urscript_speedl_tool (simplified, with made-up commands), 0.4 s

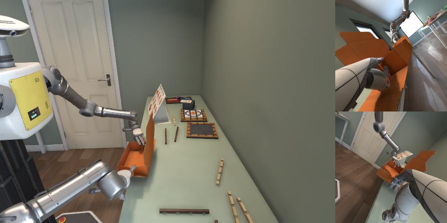R -216 658 647, 0 97 24, 3 -24 97, 66, tips 12 10 134, 25 92 136, 6 92 135, -19 156 105. L -214 751 1117, 25 86 -45, -31 51 80, 54, tips 29 -91 95, 26 -156 103, 4 -166 110, -20 -161 100. Base. Camera 1524, -1 39 92, 100 2 0

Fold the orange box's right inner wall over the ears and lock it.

right: speedl(in_tool([-0.037, 0.092, -0.026, 0.00, 0.00, 0.00]), a=5)
right: rq_move(92)
right: set_thumb([0.000, 0.000, 0.000])
right: set_index([0.000, 0.000, 0.000])
right: set_middle([0.000, 0.000, 0.000])
right: set_ring([0.000, 0.000, 0.000])
left: speedl(in_tool([0.000, 0.000, 0.000, 0.00, 0.00, 0.00]), a=5)
left: rq_move(125)
left: set_thumb([0.000, 0.000, 0.005])
left: set_index([0.000, 0.000, 0.000])
left: set_middle([0.000, 0.000, 0.000])
left: set_ring([0.000, 0.000, 0.000])
set_base([0.000, 0.000, 0.000])
